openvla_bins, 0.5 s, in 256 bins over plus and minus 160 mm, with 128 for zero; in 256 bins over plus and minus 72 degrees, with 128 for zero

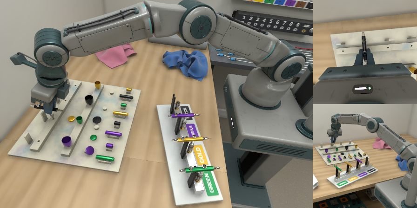R -326 12 614, -38 63 67, 12 -69 71, 11. Base. Camera 1341, 9 -71 -70

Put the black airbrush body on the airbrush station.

151 76 80 128 127 127 0 128 128 128
